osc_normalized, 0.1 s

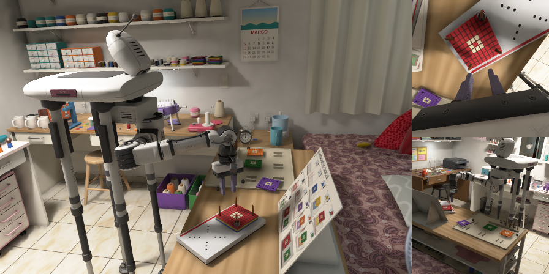R 665 -216 120, 1 -1 -100, -75 -66 0, 34. Base. Camera 923 -1232 723, -30 89 -34, 95 30 -5

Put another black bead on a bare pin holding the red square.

[-0.065, 0.127, -0.008, 0.006, -0.003, -0.058, 0.38, 0.000, 0.000, 0.000]
